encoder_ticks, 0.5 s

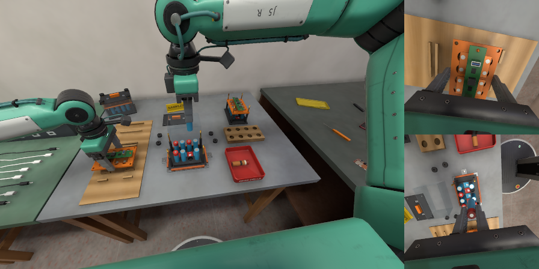R joints 127 22 -98 108 -56 87 -8, 444 -17 228, 0 -1 -100, -100 0 0, 17. L joints 108 59 -103 125 98 -87 -25, 466 259 59, 1 0 -100, -100 0 -1, 85. Torso joints 523. Base. Head -8 45. Camera 135 -10 457, 70 -10 -71, -14 -99 0
3492,2299,937,3274,1416,3038,1962,17,3272,2718,879,3467,3166,1060,1761,85,523,0,0,2048,1954,2556

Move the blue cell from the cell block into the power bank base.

3430,2284,882,3339,1332,2943,2013,10,3273,2718,879,3468,3166,1060,1761,76,523,0,0,2048,1956,2556
